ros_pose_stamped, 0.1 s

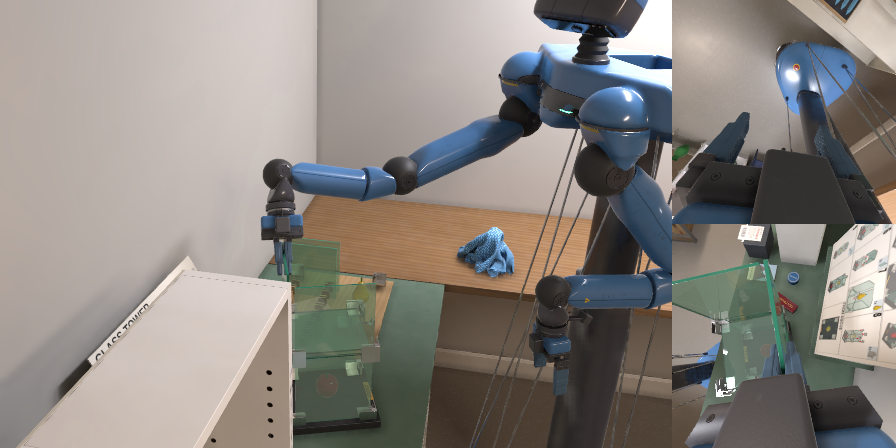R 719 56 360, -1 55 -83, 100 2 0, 9. L 119 216 137, -12 0 -99, 0 -100 0, 94. Base. Camera 790 1392 1060, -13 -91 -40, -99 13 2
right_pose: {position: {x: 0.7193, y: 0.0563, z: 0.3604}, orientation: {x: -0.670, y: -0.683, z: -0.202, w: 0.208}}
right_gripper: {position: 0.0092}
left_pose: {position: {x: 0.1186, y: 0.2163, z: 0.1373}, orientation: {x: 0.998, y: 0.002, z: -0.059, w: 0.001}}
left_gripper: {position: 0.0940}
base: {forward: 0.0000, left: 0.0000, turn_left: 0.000}

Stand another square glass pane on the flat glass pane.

right_pose: {position: {x: 0.7185, y: 0.0522, z: 0.3590}, orientation: {x: -0.671, y: -0.682, z: -0.202, w: 0.211}}
right_gripper: {position: 0.0002}
left_pose: {position: {x: 0.1181, y: 0.2163, z: 0.1374}, orientation: {x: 0.998, y: 0.002, z: -0.059, w: 0.001}}
base: {forward: -0.0001, left: 0.0000, turn_left: 0.000}
